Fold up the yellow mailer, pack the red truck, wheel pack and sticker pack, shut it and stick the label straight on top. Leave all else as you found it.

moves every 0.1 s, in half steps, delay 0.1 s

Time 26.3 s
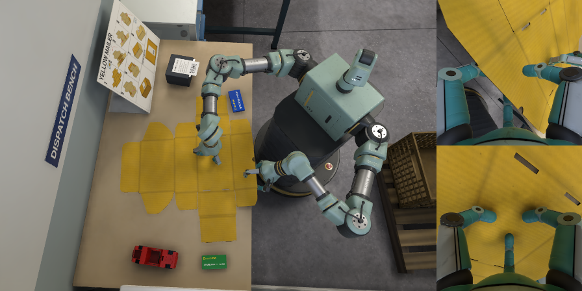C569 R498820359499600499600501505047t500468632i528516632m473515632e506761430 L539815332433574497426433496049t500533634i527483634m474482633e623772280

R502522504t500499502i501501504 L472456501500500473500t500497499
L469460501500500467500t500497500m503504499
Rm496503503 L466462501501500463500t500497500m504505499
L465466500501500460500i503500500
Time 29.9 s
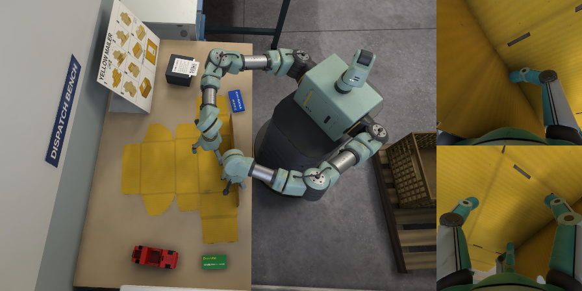C569 R498808361500600492600501510135t500430649i568538647m433541646e507756434 L525818331507600501401508488004t500508633i513492627m500494631e588757311

R533416538459476506500t500493499i501501501m498499501 L523526496
R535418535461476504500t500497500 L513526498
R540420534459476503500i498499501m501499501
R545418534459476503500
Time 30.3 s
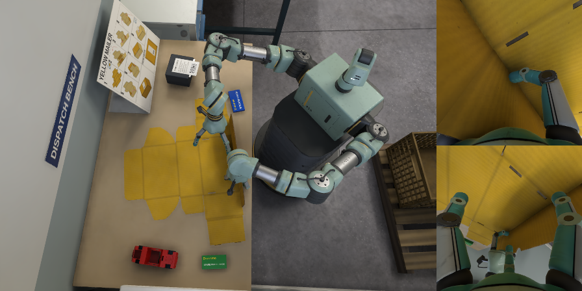C569 R503795367499595470597508522142t500418647i572541646m428542646e505755451 L527818331507600501401507487004t500508633i513492627m501493631e590757308

R551420533459476503500
R552424532461474504500
R555430529461474504500
R558436526462474503500
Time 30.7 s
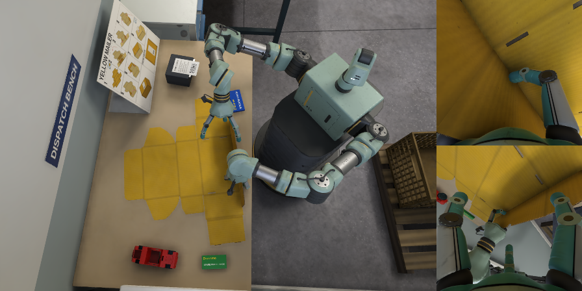C569 R511782372503586449593516533142t500418647i571541647m429541647e506757465 L527818331507600501401507487004t500508633i513492627m501493631e590757308

R562442524460476502500
R563450523459476503500
R564462519459476503500
R564474513459474503500
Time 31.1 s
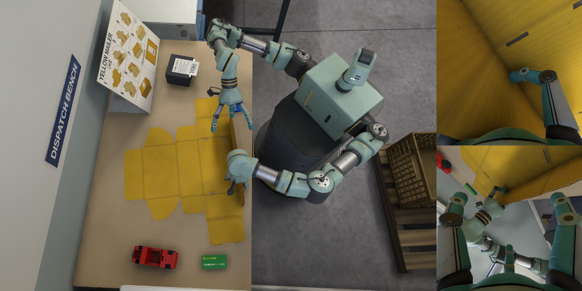C569 R520773376510573432588526540142t500418647i571541647m429541647e507761476 L527818331507600501401507487004t500508633i513492627m501493631e590757308

R564488507459474503500
R565500503459474503500
R565516497459476503500
R562526495462476503500
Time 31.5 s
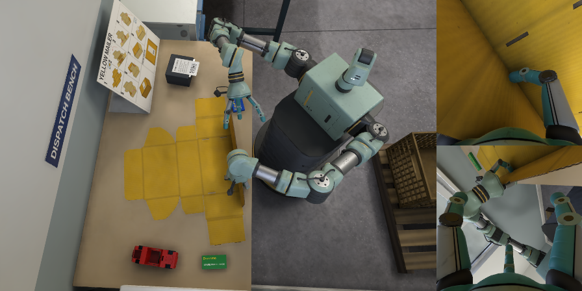C569 R531770377519556419581537545142t500418647i571541647m429541647e509769484 L527818331507600501401507487004t500508633i513492627m501493631e590757308

R546524494473482502500
R525514496
hold
hold
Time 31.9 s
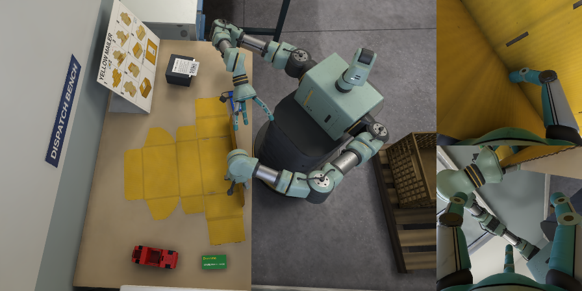C569 R538773377526544414576545546142t500418647i571541647m429541647e510777489 L527818331507600501401507487004t500508633i513492627m501493631e590757308

hold
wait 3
R501500496
R503500494
hold
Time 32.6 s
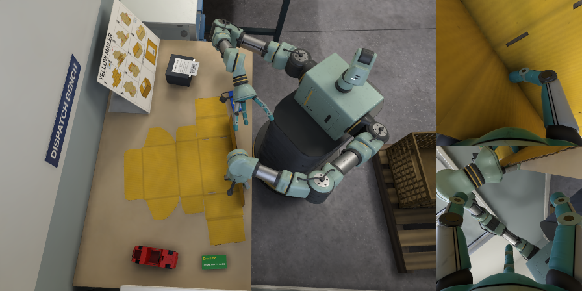C569 R538774376526544414576545546142t500418647i571541647m429541647e510777489 L527818331507600501401507487004t500508633i513492627m501493631e590757308

hold
hold
R485524522 L504524498
R466550545500502500500 L501524501
R444560560
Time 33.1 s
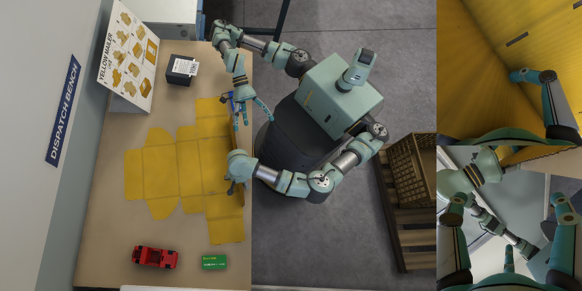C569 R538774376526544414576545547142t500418647i571541647m429541647e510777489 L527818331507600501401507487004t500508633i513492627m501493631e590757308

R430548558
R418528536
R411512511
R413502479
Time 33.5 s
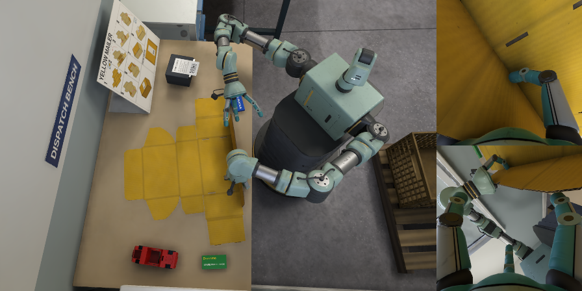C569 R527783385526544414577545546142t500418647i571541647m429541647e517782501 L527818331507600501401507487004t500508633i514492628m501493631e590757308

R420496454
R439496430500496500500
R461496415499492501500i502498500
R494498407499486501500i502497500
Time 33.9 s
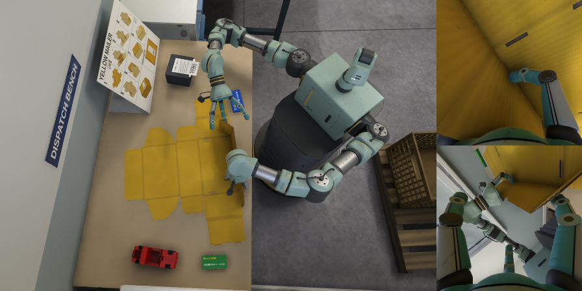C569 R514783380526544414577545546142t500418647i570543646m429541647e513783494 L527818331507600501401507487004t500507633i514492628m501493631e590757309

R520498407500480503500i502496500e459498403
R549498417499478501500i501496501
R565500435500478500500i500496501
R555500458500484500500i498497502
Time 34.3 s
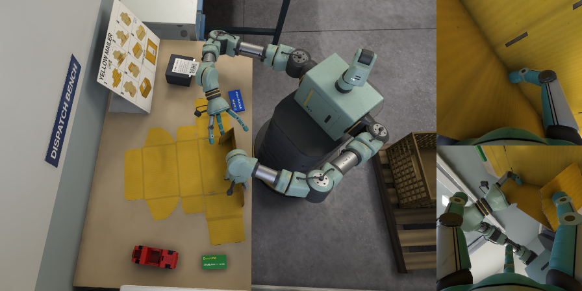C569 R515783366534544417572545554142t500418647i574542645m429541647e506784479 L527818331507600501401507487004t500507632i514491628m501493631e590757309

R528498482500492500500i496497502
R471498508496508499500
R420498530494520497500i495499502
R386496553493528496500i496500501
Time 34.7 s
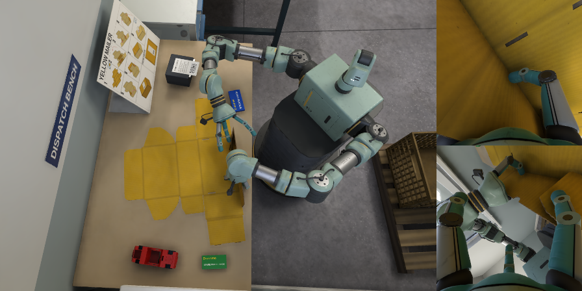C569 R521783362539544419568545558142t500418647i573539647m429541647e505784474 L527818331507600501401507487004t500507633i514491628m501493631e590757309

R377492568494530497500i497501501
R381494581497530497500i500502500
R384494587500528497500i501502499
R389496591501526496500
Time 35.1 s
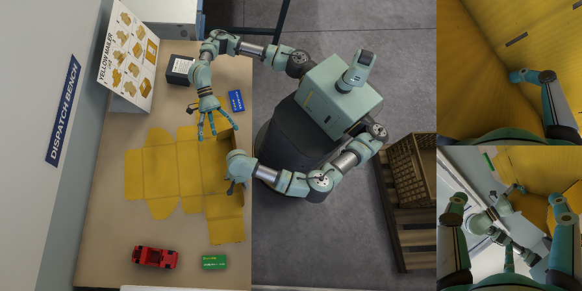C569 R502782371527540413577545545142t500418647i570540648m429541647e508785483 L527818331507600501401507487004t500507633i514491628m501493631e590757309

R390500592501524493500 L503520500
R393510592502524491500 L504502498507502498500
R394524585502524489500i501500500 L504484496515502498500
R405554565502524486500 L504476493527500500500
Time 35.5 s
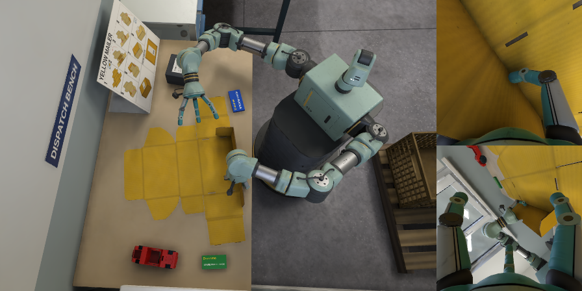C569 R483783386516540410584543534142t500418647i570541647m429541647e512785492 L527818331507600502401507487004t500507633i514491628m501493631e590757309

R422578543502522486500 L504472490537500501500
R451570523502516489500 L505474488543500504500
R476542508 L505478488543500504500
R495514479501504496500 L505486491533500503500
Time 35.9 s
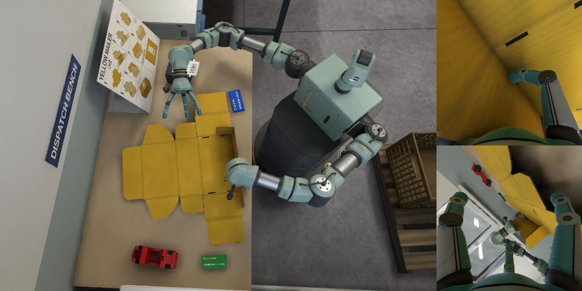C569 R469793394508540409591535523142t500418647i571541647m429541647e513787495 L527814331506598518401508489005t500507633i514492628m501493631e593759305

R502502450e482500464
R506500429501502496500e477498454
R507498425500502494500e475498450
R505492439500504492500e480500457 L502508504493500499500
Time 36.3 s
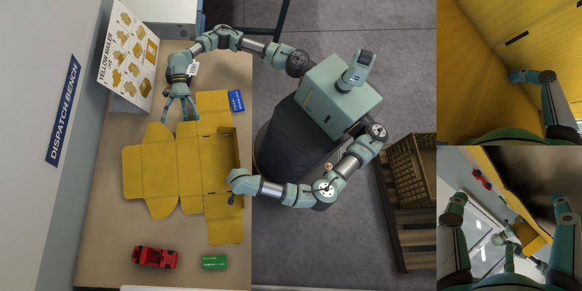C569 R468795389507541409592533522142t500418647i571541647m429541647e512788491 L527812330505596529401508490005t500508633i514492628m502493632e595760302

R500482456501504490500e481498458 L502514507479500497500
R496472469501506490500 L502518510469502496500i492504494
R496472475501506487500 L502520513464502494500
R496470475501506487500 L503532511466500496500
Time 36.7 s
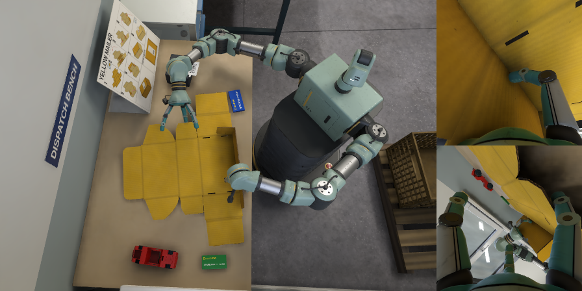C569 R468793380507541409594528520142t500418647i572541646m429541647e509787485 L527814330506598520401508489005t500507633i514492628m502493632e593759304

R496470469501506487500i498500500 L502542510469500496500
R495472449501510482500 L503536506
R493478428502512474500i496500501
R491496410502514469500i495500502
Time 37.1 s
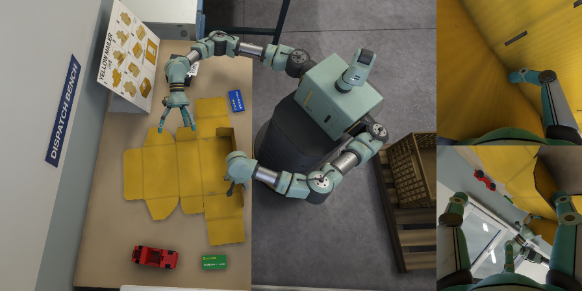C569 R467789376507541409596521517142t500418647i574541645m429541647e507785480 L527818331507600503401507487005t500507632i515491628m502493631e590757308

R488518407503514467500
R488542416502516469500i495500502
R487558431502514472500
R491550454501510479500
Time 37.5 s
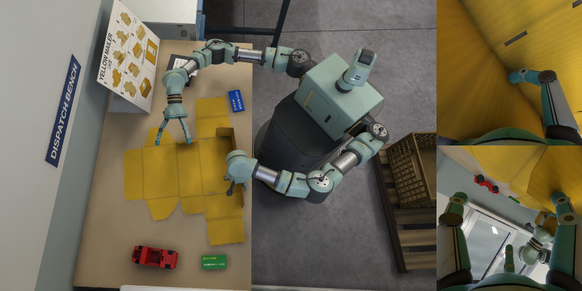C569 R465790362508541409599504510142t500418647i571542646m429541647e503785468 L527818331507600502401507487005t500507632i515491628m502492631e590757308

R495524479501506487500
R495472514500504489500
R492428547502504486500i500499500
R487402576502504480500i501499500
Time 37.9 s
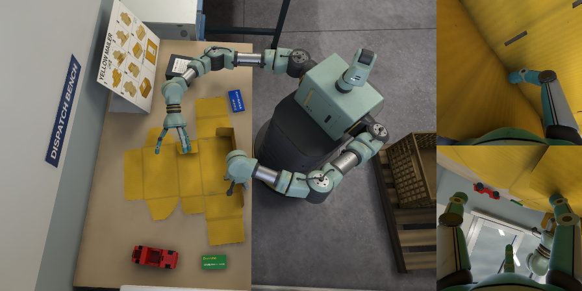C569 R464796357508541409600493506142t500418647i568541648m429541647e503788463 L527818331507600502401507487005t500507632i515491628m503492631e590757308

R487406594502506474500
R487440611503506470500i502500499
R488480625503508467500
R488514633504508466500
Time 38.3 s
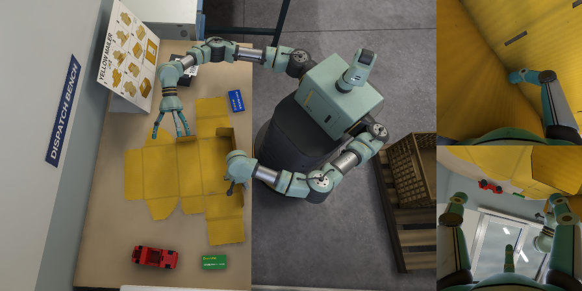C569 R461782370510541409598481502142t500418647i569540647m429541647e504780470 L527818331507600502401507487005t500507632i515491628m503492631e590757308

R491540631504508466500
R492570609504504469500i501500500
R493592581505500472500
R496578548505498480500
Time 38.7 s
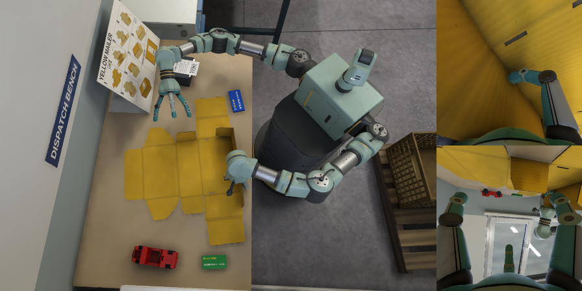C569 R459787391514541410593462497142t500418647i570541647m429541647e507782482 L527818331507600502401507487005t500507632i515491628m503492631e590757308

R498546523502498489500
hold
hold
hold
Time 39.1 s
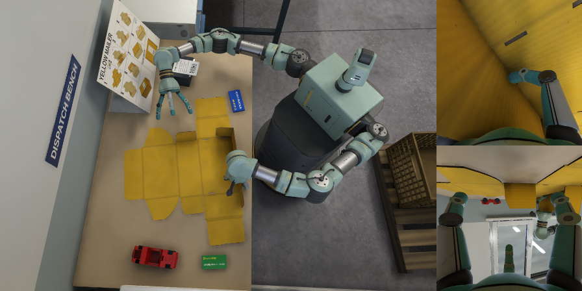C569 R458797398518541410589454497142t500418647i571541647m429541647e508785484 L527818331507600502401507487005t500507632i515491628m503492631e590757308

hold
R503510497 L503504500504500498500
R504524498 L501484496513500498500
R506536497500498500500 L501476493525500499500
R506534500 L501470490534502502500
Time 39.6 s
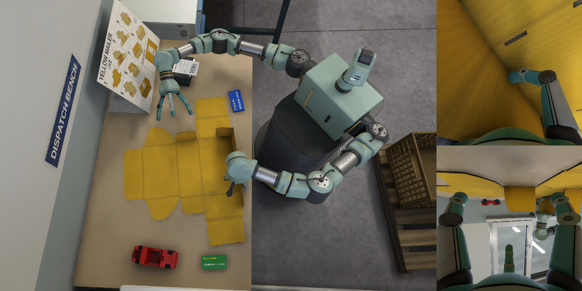C569 R458799397518541411589454497142t500418647i571541647m429541647e508786484 L527817331507600506401508487005t500507633i515491629m503493631e590757308

R506524500 L505472488543500504500
R510510495500498500500 L507476490543500504500
R529504483500490500500 L505486491533500503500
R552500467500482500500 L504492496
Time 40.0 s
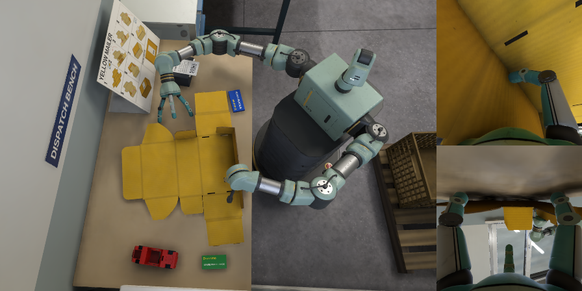C569 R459803397519541411589454498142t500418647i571541647m429541647e509788485 L527813330505597526401508489005t500507633i515492629m503493631e593759304

R570500453500474500500
R576498445500470500500
R574498438501468501500
R570500434501466501500
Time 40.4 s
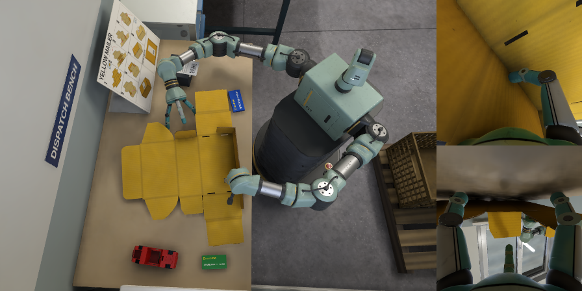C569 R469804390531541414588454511142t500418647i571541647m429541647e508789483 L527812330505596529401508490005t500507633i515492629m503493631e594760303

R568500429500464500500
R561500431500466500500
R543492447503476494500 L502508504493500499500
R523484467505490488500 L502514507480500498500
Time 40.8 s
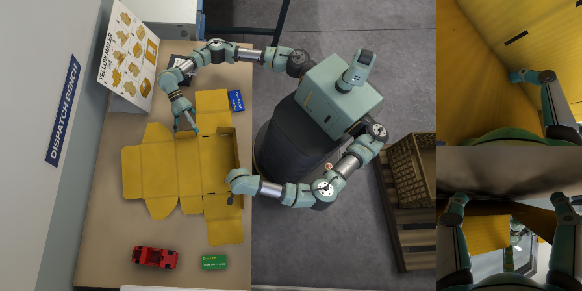C569 R480804379547541422585454527142t500418647i571541647m429541647e505789474 L527812330505596529401508490005t500507633i515492629m503493631e594760303

R506476484508500483500 L502520513469500496500
R500476492508504480500i500501500 L501522514463500496500
R500474494508504480500t500501500 L503534514464500494500
R498470493508506480500i499501500 L503548511467500494500
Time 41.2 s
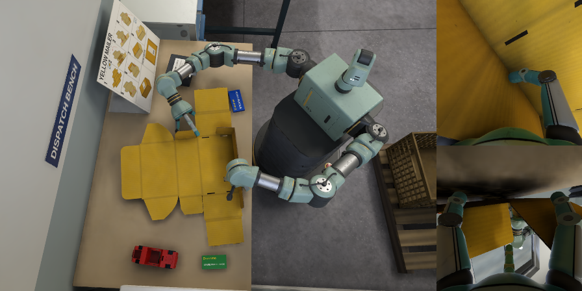C569 R481802377552539424580446527142t500416646i572541646m429541647e504788468 L526815331506599513401507488005t500507633i515492629m503493631e592758305

R495460490510508474500t500503501 L505544507
R494450489513514466500t500503501
R494442489510520460500t500504501i496502501 L506526503494502492500
R500440489506528462500i495502501
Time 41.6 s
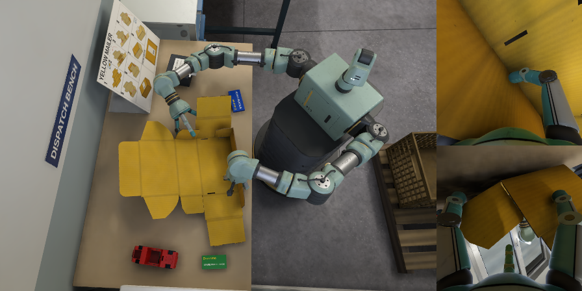C569 R480796375554535424571432519142t500415646i574540646m429541647e503786464 L526818331504600503401504487005t500508632i515492628m503493630e591757307

R507442493500534470500t500505502e510500551
R517444497496540477500t500506502i494502501
R530448500491544489500t500507503i495502502
R541454500486546498500t500508503 L504524501
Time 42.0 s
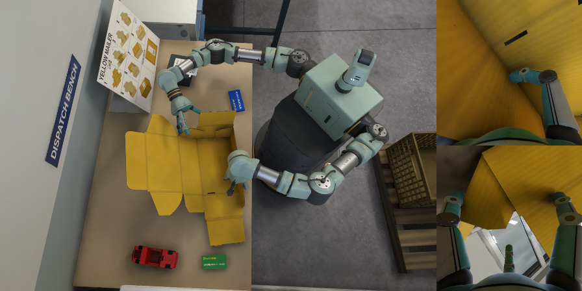C569 R481788374545527415561421506142t500414645i571541646m429541647e504786470 L526818331504600502401504487006t500508632i515492628m503493630e591757307

R551462498486548506500t500509503
R559470495488550510500t500509504i498500501
R563478490491550513500t500509504i498499501
R565488486494548516500
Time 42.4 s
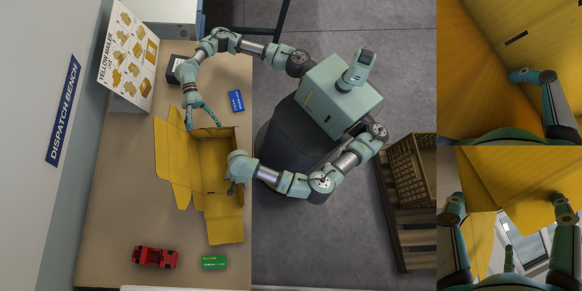C569 R487782374520522404563422495142t500417646i570543647m429541647e509787487 L527818331504600502401504488005t500508632i515492628m503493630e591757307

R555496485496540516500t500508503e524458547 Le480512519
R539502484498532514500i499497500
R528506485501524514500i500497500
R519510485502522513500i502497500
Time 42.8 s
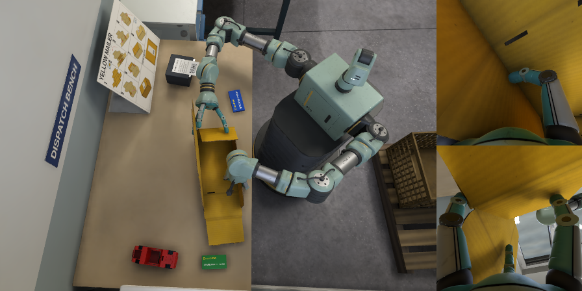C569 R494781372497520402566427483142t500419647i568542647m429541647e514781496 L526818331506600502401506488005t500508632i515492628m503493630e590757308

R516510485503522514500t500505501
R511512485505524515500i503497499
R508512486506524514500t500504501i503498499
R502512489506530511500i503498499e486532476 Le488514510
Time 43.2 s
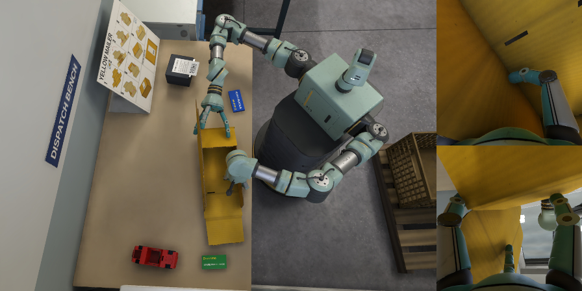C569 R496782371484521404569433474142t500419647i569541647m429541647e514778497 L526818331506600502401507488005t500507632i515492628m503493630e590757308

R496512499507538507500e485540472 Le488514510
R500512506511544502500t500504502i502498500e482540464
R515512511515548495500t500503501e475526450
R523508510517542494500e474512443
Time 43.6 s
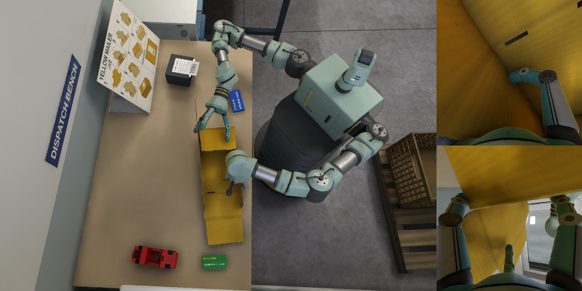C569 R496784371466524409565437458142t500421648i571542646m429541647e512783493 L526818331507600502401507488006t500507632i515492628m503493630e590757309

R521506506512530492500t500501500i501497500e478504453
Rt500499500e487502469
Rt500497499
Rt500497499i504499499
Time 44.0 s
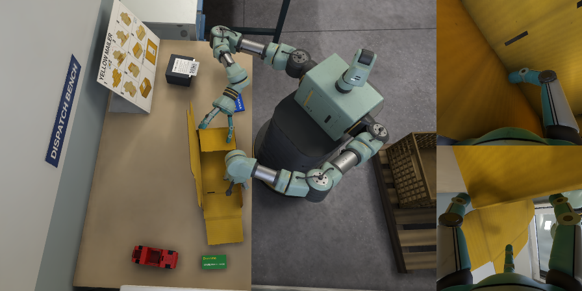C569 R499785372453531417555437445142t500421648i569540647m429541647e509784486 L526818331508600502401508488006t500507632i515491628m503493630e589757309

hold
Rt500503499i499498499m503498500
R501502499504504498500t500505500i496498500m505497500
R503504497508506494500e491500481
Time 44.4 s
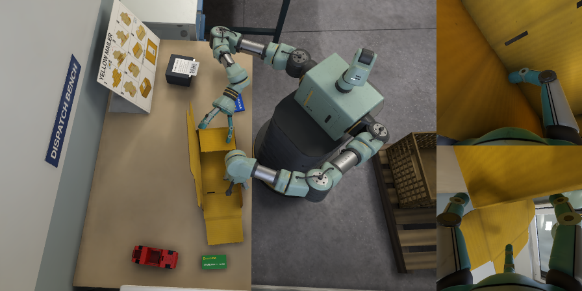C569 R499785372453531418555438445142t500421647i568539647m431540647e509784486 L526818331508600502401508488006t500507632i515491628m503493630e589757309

R503504497511508488500t500504500i496497500m504498500
R503504497512508487500t500503500i496497500m504498500e488498472
R503504497512510487500t500503500i497497500m504498500
R504504498512510487500t500502500i496496500m504498500
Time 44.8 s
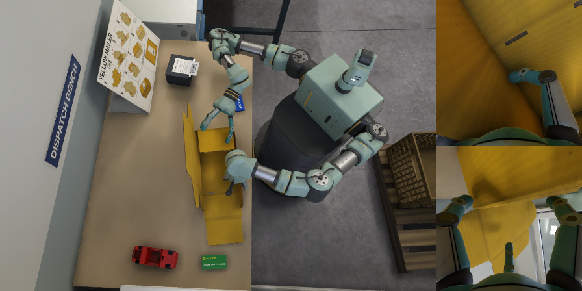C569 R499786372452539421549438439131t500426647i563538647m436537647e508784482 L526818331507600502401508488006t500507632i515491628m503493630e589757309

R506504500512510487500t500503500i497496500m504498500
R506506500514508485500i497496500
R506506500514508485500t500503500i496496500m503498500
R506506500514508485500t500503500i496496500m503498500
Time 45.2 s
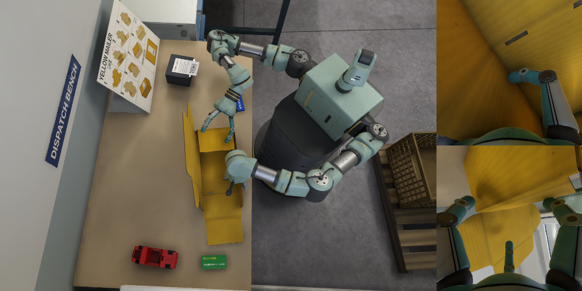C569 R500787372451547427541438433123t500429647i559536646m441534647e506781478 L526818331507600502401507488006t500507632i515491628m503493630e589757309

R503506500512506481500t500503500i496495500m504498500
R503504500512500475500t500503500i496495501m504498500
R501504501513496471500t500503500i496495501m504498500
R501504501513494468500t500503500i496495501m504498500
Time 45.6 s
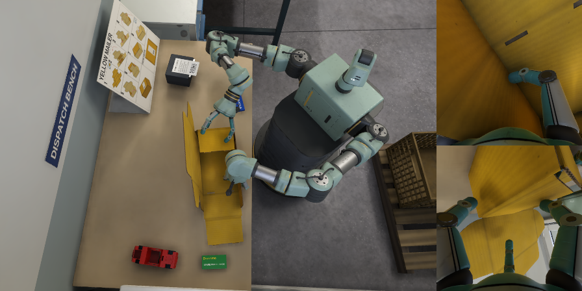C569 R500789373455558432532439428113t500433647i553534647m445532647e505779475 L526818331507600502401507488006t500507632i515491628m503493630e589757309

R501504501513496468500t500503500i498496500m504498500
R503506500511496467500t500504500i498496500m504498500
R504506501513496468500t500504500i498496500m504498500
R504506501513494468500t500504500i498496500m504497500
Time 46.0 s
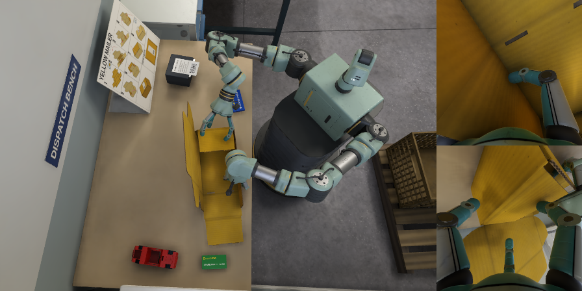C569 R501790373469569435523439424103t500438647i549531647m449530647e505778474 L526818331507600502401507488006t500507632i515491628m503493630e589757309

R504506501514494467500t500504500i498496500m504497500
R504508501513494468500t500504500i497496500m504497500
R504510498514498473500t500504500i497496500m504498500
R504514498515500478500t500504500i497496500m504498500
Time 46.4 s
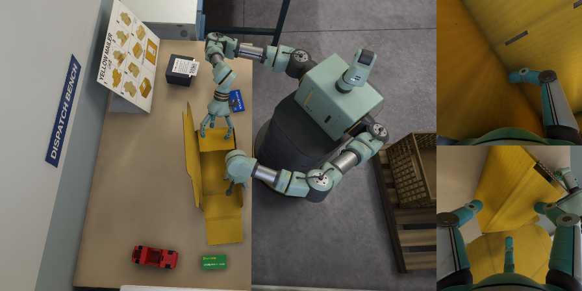C569 R502791374484578440514441420094t500442647i546529647m454527647e504777471 L526818331507600502401507488006t500507632i515491628m503493630e589757309

R506516497518504487500t500504500i497495500m504498500
R506518497521506492500t500504500i497495500m504498500
R506520497521508495500t500503500i497495500m504498500
R506520497523510496500t500504500i497495500m504497500
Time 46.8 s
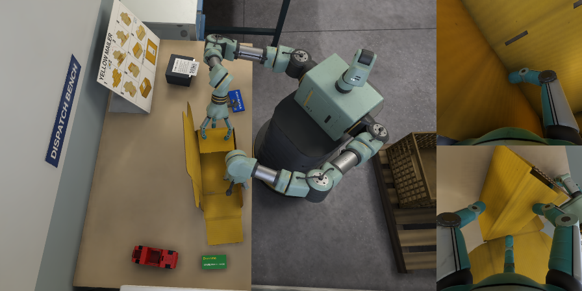C569 R502794374490585448508448415085t500447647i543528647m458524647e504775467 L526818331507600502401507488006t500507632i515491628m503493630e589757309

R506522497521510498500t500504500i497495500m504497499
R504524496523510499500t500505500m504497497
R504524496520508499500t500505500i496496500m504498496
R503524497520508499500t500505499i496496499m505498494
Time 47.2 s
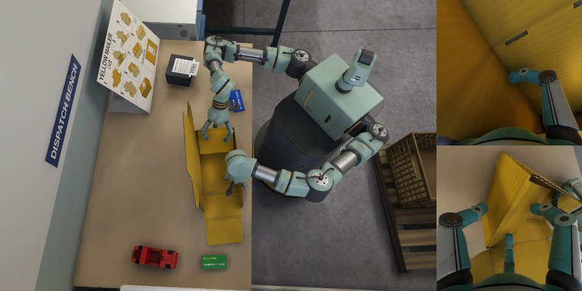C569 R503798374489590459502459409076t500452647i540525646m463521645e503772462 L526818331507600502401507488006t500507632i515491628m503493630e589757309

R501524499520508499500t500505497i496496498m504498494
R501522499518506501500t500505496i496496497m504497494
R501522499518506501500t500505494i495496494m505496494
R500522500518504501500t500505494i496497494m505495494
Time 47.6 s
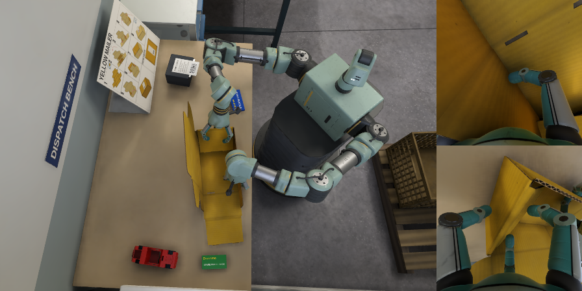C569 R503802374488594469499468405065t500459644i536521644m467521638e503770458 L526818331507600502401507488006t500507632i515491628m503493630e589757309

R500522500518504501500t500505494i496497494m506495495
R499520501518504501500t500504495i496498494m506495497
R500516503517504502500i496497494m505495499
R500514503516504501500t500502498i496498496m505495500
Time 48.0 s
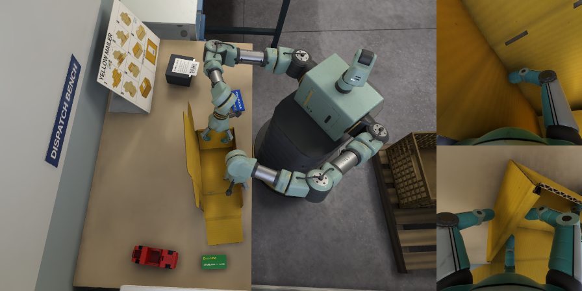C569 R503805374487597478497478403052t500465636i530517636m472518633e503768454 L526818331507600502401507488006t500507632i515491628m503493630e589757309

R502512504517502499500t500502498i496498498m503496500
R500510506515500498500t500503497i496498499m504496499
R500508506515498498500t500504498m504495499
R499506507514498497500t500504499i495497500
